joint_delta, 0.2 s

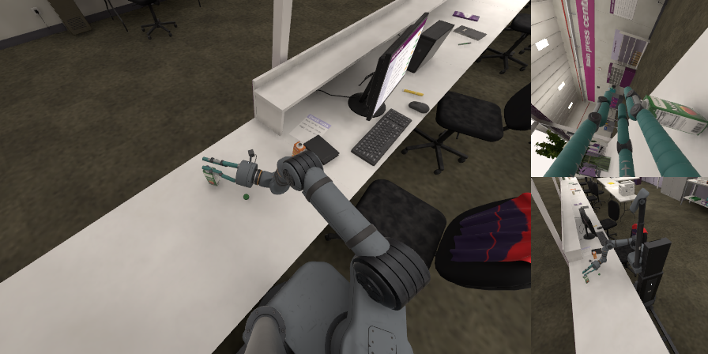R joints -30 -49 84 80 107 98 12, 125 709 159, -51 86 6, 72 46 -52, 29. Torso joints 735. Base. Head 47 59. Camera -14 219 804, 35 38 -86, 73 -68 0

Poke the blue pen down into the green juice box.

R516480399582510481520540
